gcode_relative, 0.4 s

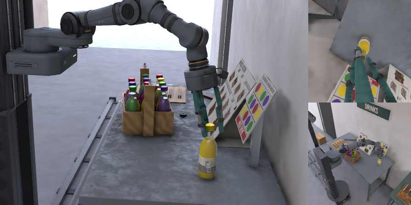R 722 -318 162, 24 -12 -96, -95 17 -26, 50. Base. Camera 660 -1590 660, -9 95 -31, 99 11 3

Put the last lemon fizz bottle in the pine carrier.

G91 G1 X0.0 Y0.0 Z0.0 A0.0 B0.0 C0.0 S2.4
